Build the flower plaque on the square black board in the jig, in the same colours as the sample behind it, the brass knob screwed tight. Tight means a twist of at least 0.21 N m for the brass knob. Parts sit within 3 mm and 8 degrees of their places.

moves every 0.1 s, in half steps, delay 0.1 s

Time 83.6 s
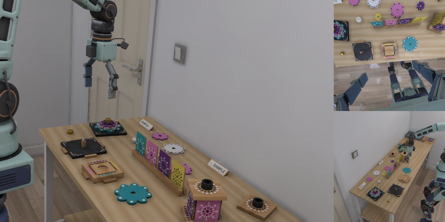C519 R452598569500600500567500426138e403495504

hold
B504502500
B513508500
B524516500
B535524500
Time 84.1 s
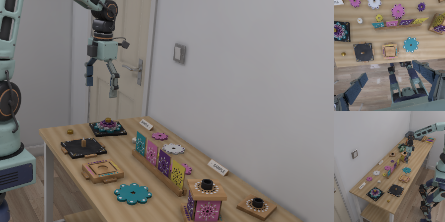C519 R454598575500600501567500426138e404495510

B543529501
B547531501
B548530500
B545528500
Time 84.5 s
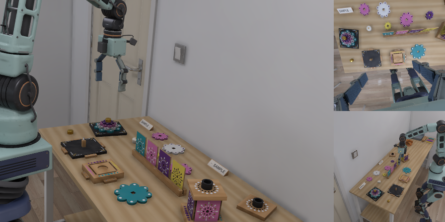C519 R460598599500600500567500426138e410495533

B537524501
B526518501
B515510500
hold
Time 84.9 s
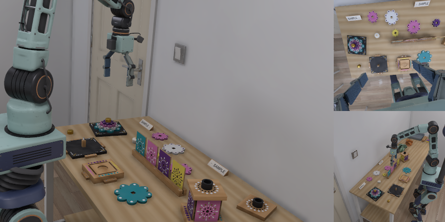C519 R463598614500600500567500426138e414495548

hold
hold
hold
hold
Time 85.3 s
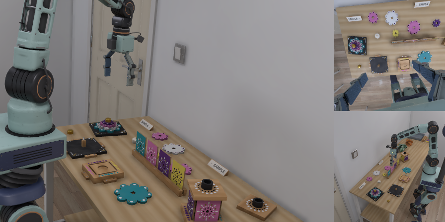C519 R463598613500600500567500426138e414495547

hold
R506514483500502500500
R515530462500504500500
R527548439500506500500
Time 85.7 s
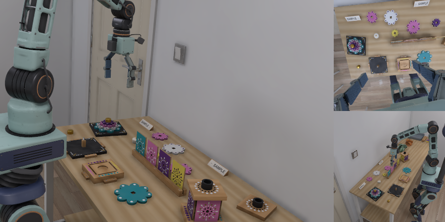C519 R465601609500600500566500425138e414495546

R533564422500508500500
R535574411500510500500
R536574409500512500500
R537576408500514500500
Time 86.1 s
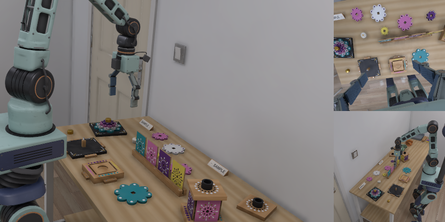C519 R472617590500600501560501420138e417495545

R537576408498514499500
R538576406498514499500
R538576406500514500500
R537576408501514498500
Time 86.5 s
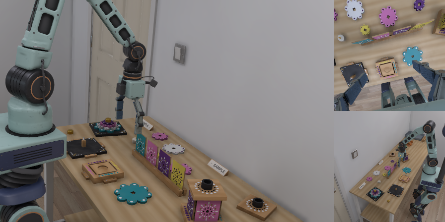C519 R480633570499600501551501414138e426498550

R536576409499514497500
R536580414498514499500
R534588417498512499500
R532594428499510497500
